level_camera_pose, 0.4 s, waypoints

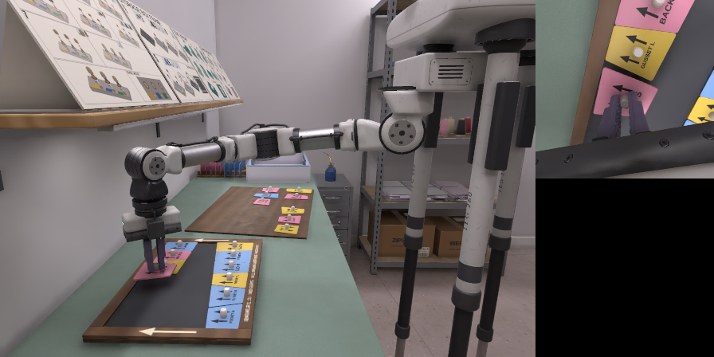R -247 355 681, 0 100 1, 86 0 50, 12. Base. Camera 410, 0 23 97, 100 1 0
R438589420500600501586500550012 B500500500

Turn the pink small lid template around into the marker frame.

R438589419500600500588500547000
